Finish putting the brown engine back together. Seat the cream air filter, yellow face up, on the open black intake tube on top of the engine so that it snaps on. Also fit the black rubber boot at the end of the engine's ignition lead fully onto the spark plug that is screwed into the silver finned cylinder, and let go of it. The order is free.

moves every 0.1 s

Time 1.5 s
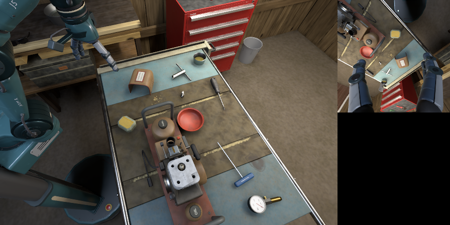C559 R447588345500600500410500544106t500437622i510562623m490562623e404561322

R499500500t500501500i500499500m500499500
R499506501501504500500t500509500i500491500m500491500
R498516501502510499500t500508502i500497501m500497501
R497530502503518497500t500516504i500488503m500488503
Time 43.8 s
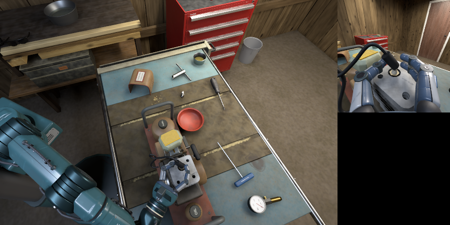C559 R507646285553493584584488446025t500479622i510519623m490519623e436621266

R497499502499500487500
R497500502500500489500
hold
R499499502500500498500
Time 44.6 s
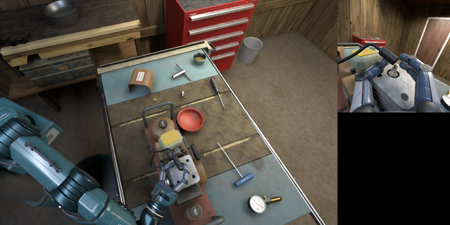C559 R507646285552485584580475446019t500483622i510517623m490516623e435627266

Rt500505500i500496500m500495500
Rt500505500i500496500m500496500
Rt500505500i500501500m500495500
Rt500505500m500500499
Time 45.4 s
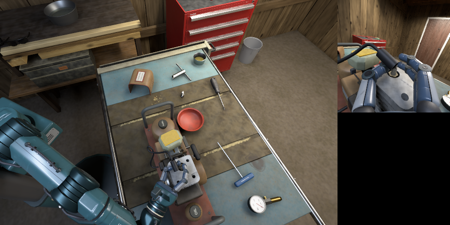C559 R507646285552486584581475446007t500493622i510516623m490513623e435627266

Rt500513493i500488496m500487495
Rt500520486i500481492m500480491
Rt500520486i500481492m500479490
Rt500514490
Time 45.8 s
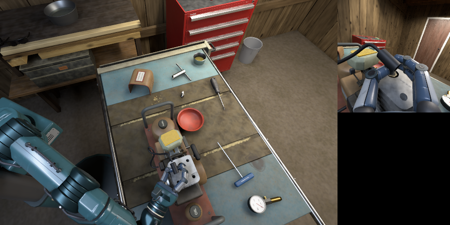C559 R507646285552485584580475446000t500506615i510506619m490509622e435627266

Rt500510494m500481491
Ri500489496
hold
Rt500510493i500489495m500481490
Ri500488494m500480490
Rt500509494i500489495m500482491
Rt500504498i500494498m500486494
R496500503t500497501i500499500m500491497
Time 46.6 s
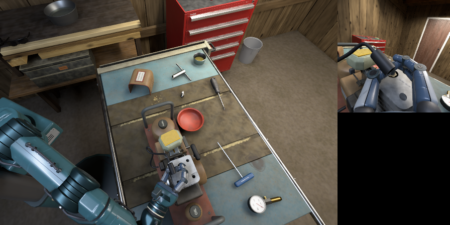C559 R507646285552485584580475446000t500507616i510505620m490509623e435627266

R496499503t500495502i500501501m500493498
R497497503t500488504i500505502m500498499
R496496500t500481504i500508502m500503499
R494496494t500473504i500518502m500513499
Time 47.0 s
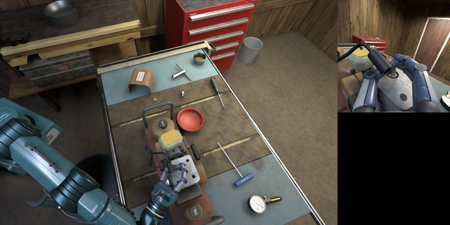C559 R507645284552485584580475446000t500498619i510509622m490510623e435626266

R490497488498501500500t500477503m500516500
R487497484496502499500m500512500
R483497481493502499500
R479498478491503499500t500498500i500501500m500501500
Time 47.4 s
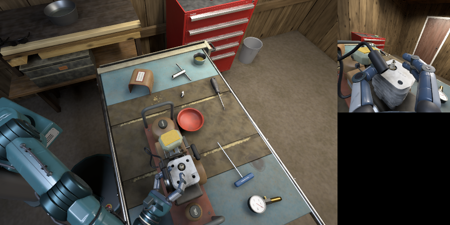C559 R502645277554490584579471446034t500476622i510524623m490524623e432621261

R476498476489503498500
R475498476489503498500
R478498478490503499500
R482499482491503499500
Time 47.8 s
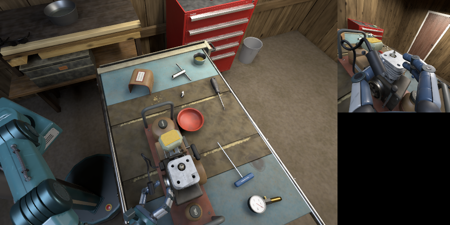C559 R492644266558501581575461447034t500475622i510524623m490524623e426611255

R488499489494502499500
R494499496
hold
hold
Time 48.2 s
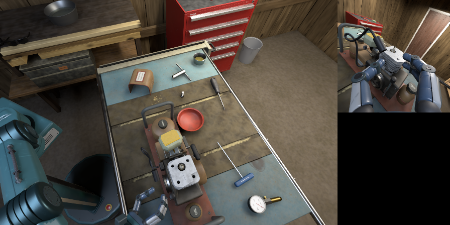C559 R489644263560505580574458447034t500475622i510524623m490524623e424608253

hold
hold
hold
hold
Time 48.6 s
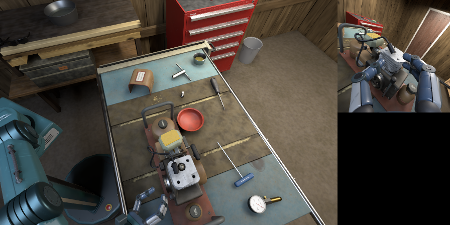C559 R489644263560505580574458447034t500475622i510524623m490524623e424608253

hold
hold
hold
hold
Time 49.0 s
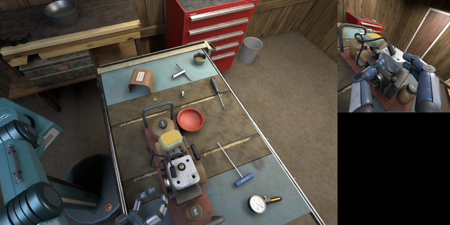C559 R489644263560505580574458447034t500475622i510524623m490524623e424608253

hold
hold
hold
hold
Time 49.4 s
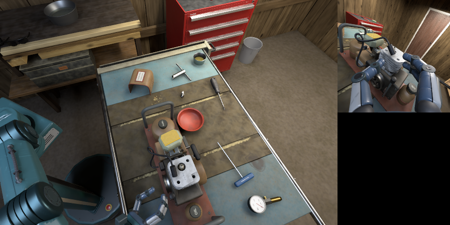C559 R489644263560505580574458447034t500475622i510524623m490524623e424608253

hold
hold
hold
hold
R501497504495499501500t500502500i500497499m500498500
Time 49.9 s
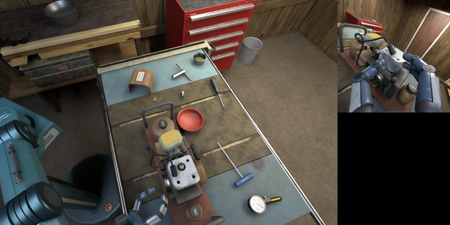C559 R489644263559505580574458448034t500475622i510524623m490524623e424608253

R503495506490497503500t500506499i500495499m500496499
R505492510484494505500t500502500i500498500m500499500
R507490512480493507500t500499500i500501500
R509489514478493508500
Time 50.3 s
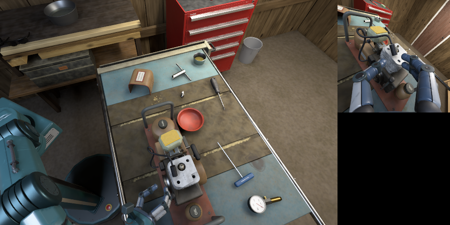C559 R492641266551530581582454466030t500478622i510521623m490522623e425601258

R509490514478492507500
R508493514479492507500
R508496514480493507500
R509498514481494506500
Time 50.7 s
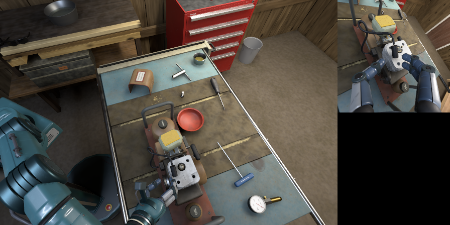C559 R496640272537559572589456489032t500476622i510523623m490522623e429595265

R509499514482494506500
R506499512485495505500
R504500510489496503500
R502500506494498502500
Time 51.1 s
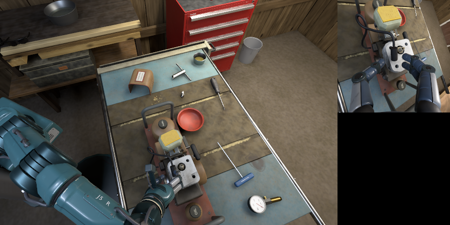C559 R498640276529574561592461504032t500476622i510523623m490522623e433594272

hold
hold
R501505506499502499500
R503511512498503499500t500504500i500497500m500497500
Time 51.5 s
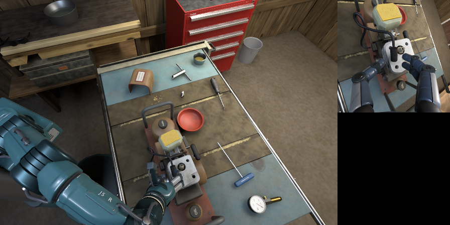C559 R499642277530575560592461503032t500476622i510523623m490522623e433593273

R503512514498503499500t500502500i500498500m500498500
R503511512t500505499i500496499m500496499
R503510510499501500500t500512496i500490497m500490497
R503509508t500503500i500498500m500498500
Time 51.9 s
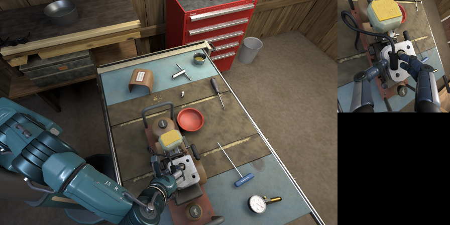C559 R501647281531575558592461501018t500484620i510517621m490516622e434591277

R501505505t500497501i500502501m500502501
hold
Ri500503501
Rt500503501i500496501m500496501
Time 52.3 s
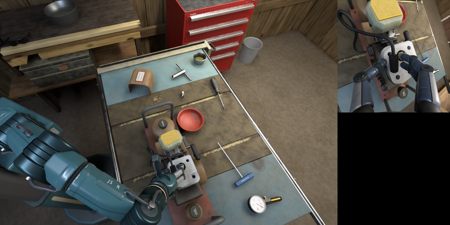C559 R501647282531576558592461501026t500479622i510520623m490519623e435591277

R499500502
Ri500495500m500495500
Rt500505500i500494500m500494500
Rt500505500i500494500m500494500
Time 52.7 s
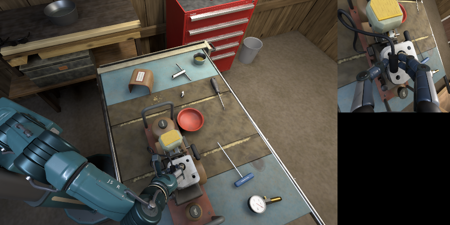C559 R501648282531576558592461501016t500484622i510514624m490514624e435591277

Rt500505500i500494500m500494500
Rt500505498i500496498m500496498
Rt500514494i500489495m500489495
Rt500523487i500483491m500483491
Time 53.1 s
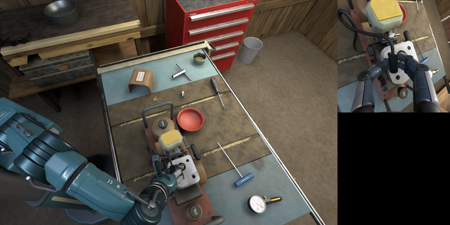C559 R501648282531576558592461501012t500486622i510512623m490512623e435591277

Rt500524486i500481491m500481491
Rt500524487i500481491
hold
Rt500522488
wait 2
Rt500512495i500490496m500490496
Rt500501500i500499500m500499500
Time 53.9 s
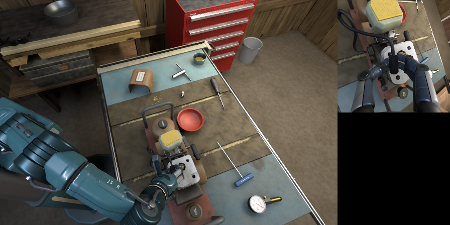C559 R501648282531576558592461501010t500487621i510512623m490512623e435591277

Rt500499500i500501500m500501500
Rt500498500i500503500m500503500
Rt500497499i500503499m500503499
Ri500502500
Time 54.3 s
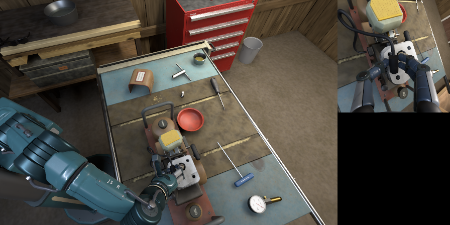C559 R501648282531576558592461501016t500484622i510515623m490514623e435591277

hold
Ri500502500m500502500
R499499501t500499501
R498498500m500502501
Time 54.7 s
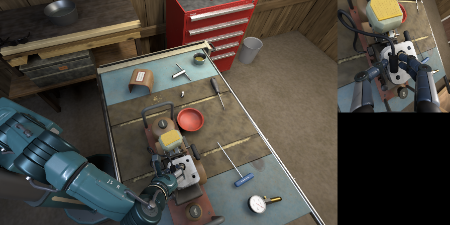C559 R501647282531576558592461501020t500482621i510517623m490516623e435591277

R498498500i500501500
hold
R499499501
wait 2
R500500502
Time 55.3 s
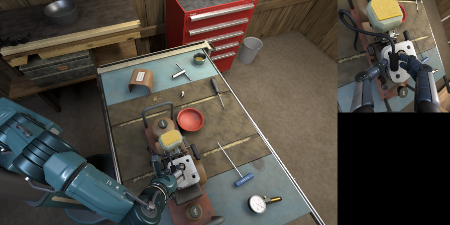C559 R501647281531576558592461501022t500482622i510517623m490518623e434591277

R501500503
hold
hold
Rt500504500i500496500m500495500
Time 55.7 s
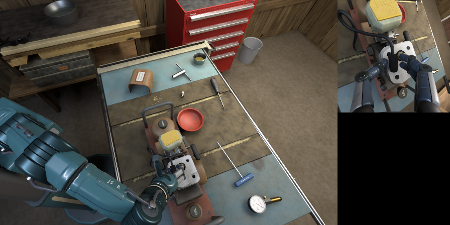C559 R502647282531576558592461501022t500482622i510517623m490518623e435592277

Rt500505500m500494500
Ri500495500
Ri500495500m500494499
Rt500504498i500497499m500496498
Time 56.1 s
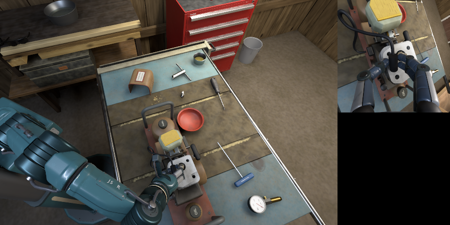C559 R502647282531576558592461501015t500484623i510514623m490514624e435592277

Rt500514494i500491496m500489495
Rt500522488i500485493m500483492
Rt500524487i500483492m500481492
Rm500482492
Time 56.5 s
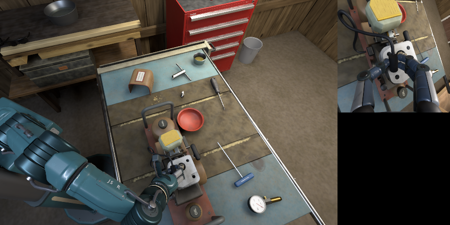C559 R502647281531576558592461501012t500486621i510513622m490513623e435592277

hold
hold
R500496501505501498500t500523488i500483492m500481491
R500493501511502495500
R500491501516503493500
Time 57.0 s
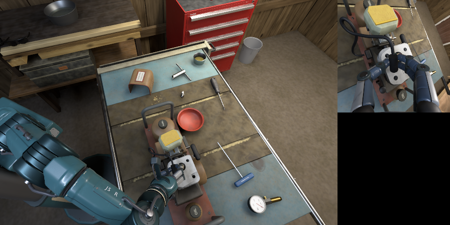C559 R502645282536568565590457495012t500487621i510513622m490513623e434592276

R500490502520504493500
R500492503521504493500
R500496503520503492500
R501498504520503492500
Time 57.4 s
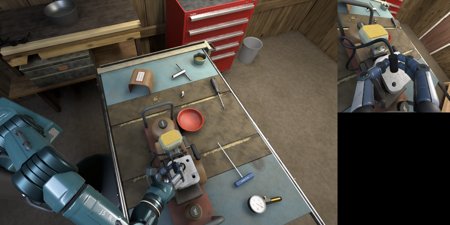C559 R503642283546541579584451477012t500487621i510512622m490513623e433596270

R502498504520503492500
R502498504520503493500
R502498504519503493500
R501498504516503494500
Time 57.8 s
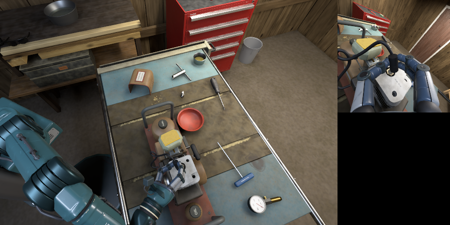C559 R504641284552512584577452459012t500487621i510512622m490513623e434604267

R500498504513503495500
R500499503
hold
R500499502501500500500
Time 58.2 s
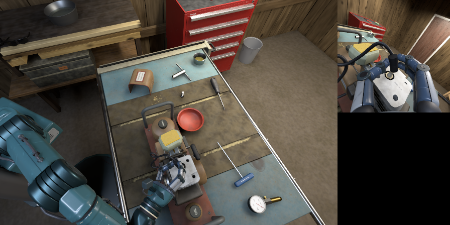C559 R504640284554503584575453454012t500486621i510512622m490513623e434608266

hold
hold
R501500503502500504500
R503501504505500509500
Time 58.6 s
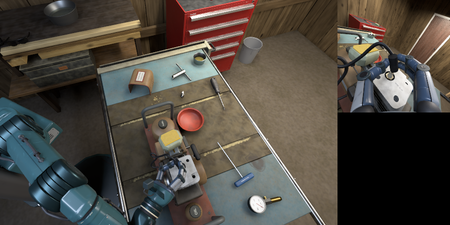C559 R505641285554503584577457452012t500486621i510512622m490513623e435608266

R504501505506500511500
R504501505507501512500
R504502504507501512500
R503503503507500511500
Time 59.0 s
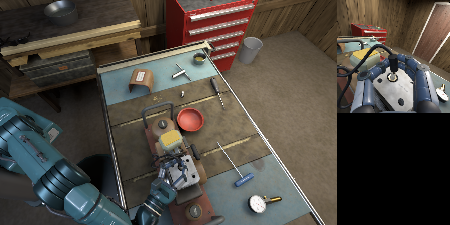C559 R507642286554503584582476449012t500486621i510512622m490513623e436610267

R503505501506500510500
R503506500506501510500
R502505500506501510500
R501504501506501510500
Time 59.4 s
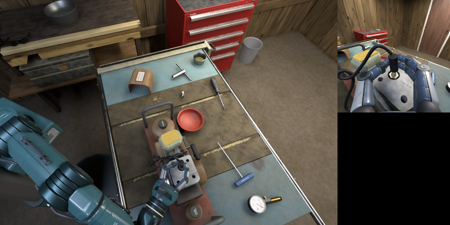C559 R508644285554503584584493447012t500486621i510512622m490513623e436614267

R501503502506501509500
R501502502505500508500
R500501501503500505500
hold
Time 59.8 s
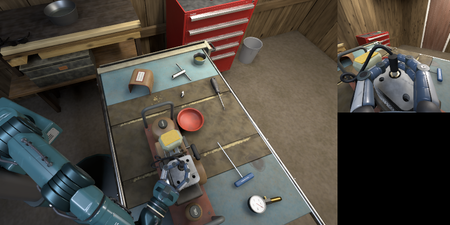C559 R508645285554503584584503446012t500486621i510512622m490513623e436616267

hold
hold
R500500502497500503500
R500501502496500504500
R500503502497500503500
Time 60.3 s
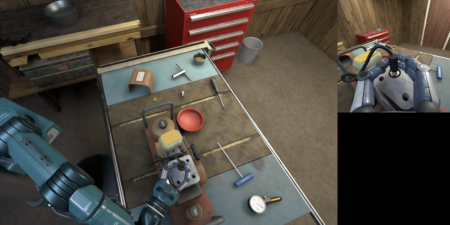C559 R508646285554507584584504446012t500486621i510512622m490513623e436614267

R499505502
R499505502
R499506502
R500505502
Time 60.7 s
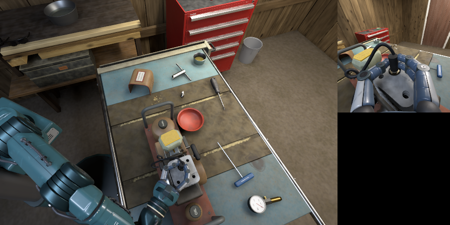C559 R508647285553508584584504446012t500487621i510512622m490513623e436616267

hold
R500502502
R500500502
R500499502
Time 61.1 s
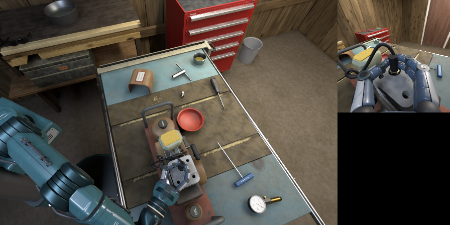C559 R508647285553509584584505446012t500486621i510512622m490513623e436616267

R500498502
R500497502
hold
hold
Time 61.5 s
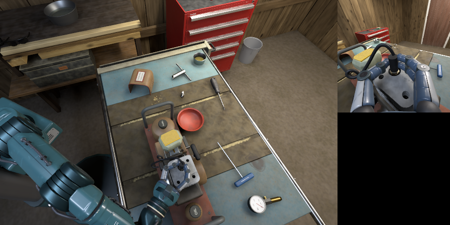C559 R508647285553509584584505446012t500486621i510512622m490513623e436615267

R499499502t500512495i500492497m500489496
Rt500499500i500499500m500499500
R499500502t500498500i500501500m500501500
Rt500498500i500503500m500503500
Rt500497500i500504500m500504500
R498499501t500492500i500509500m500509500
R493498493t500491501
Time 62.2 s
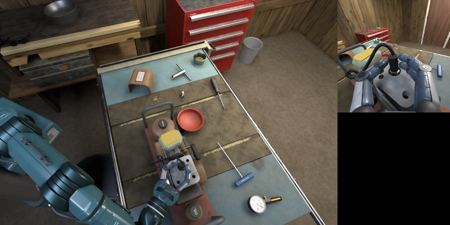C559 R508647285553509584584505446021t500481622i510516622m490517623e436615267

R487498483t500496501i500505501m500504500
R481498474t500491500i500510501m500509500
R478497469t500486500i500515501m500515500
R476496464i500514500m500514500
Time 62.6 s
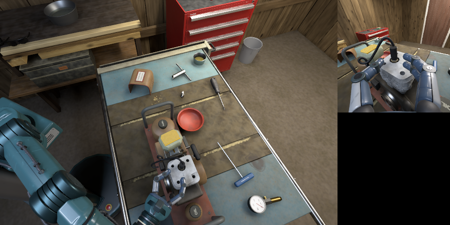C559 R501646274554509584584505446041t500471622i510527623m490527624e431615260

R475496463
R477497468
R482497477i500502500
R490498489e493512495
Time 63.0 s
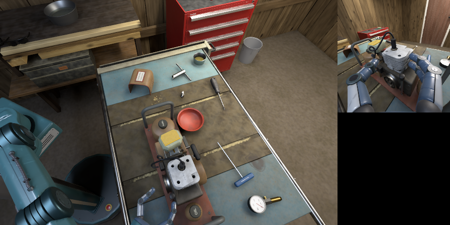C559 R492645259553509584584505446059t500463622i510536623m490536623e424620252

hold
hold
hold
hold
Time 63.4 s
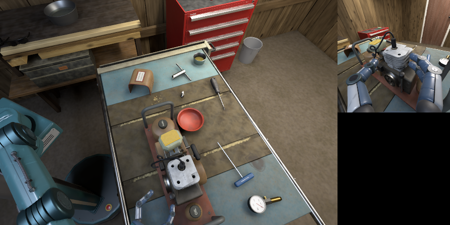C559 R492645259553509584584505446060t500462622i510536623m490536623e424622252

hold
hold
hold
hold
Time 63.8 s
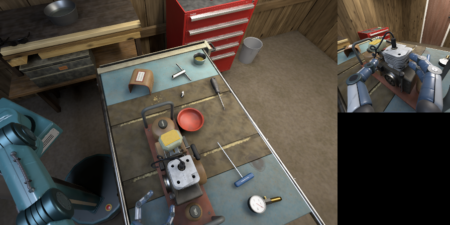C559 R492645258553509584584505446060t500462622i510536623m490536623e424622252

hold
hold
hold
hold
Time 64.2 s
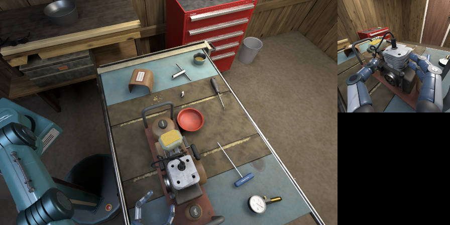C559 R492645258553509584584505446060t500462622i510536623m490536623e424622252

done
